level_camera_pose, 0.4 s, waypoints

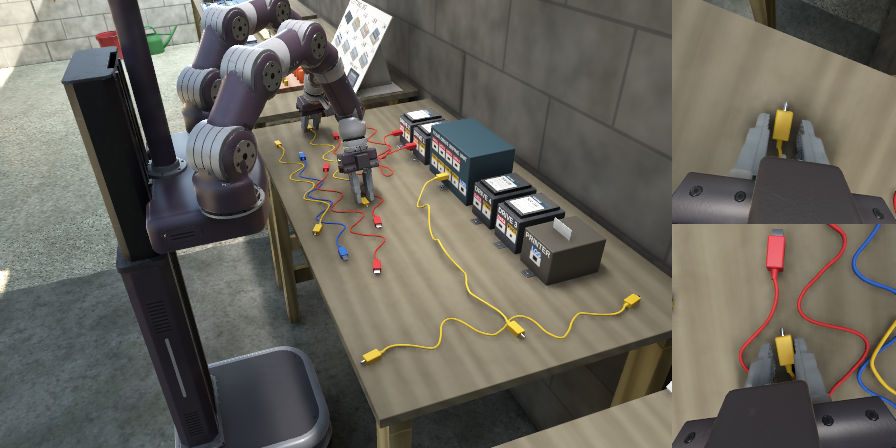R 30 713 1201, 12 92 -36, -94 -1 -35, 24. L -131 714 1693, -18 93 33, 89 1 45, 32. Base. Camera 732, -3 55 83, 100 6 0
R507678550512592464406499465024 L467679673482593533589501545032 B500500500

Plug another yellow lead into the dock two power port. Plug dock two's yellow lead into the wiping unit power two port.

R508679550512593465406499465000 L467679673482593533589501545000
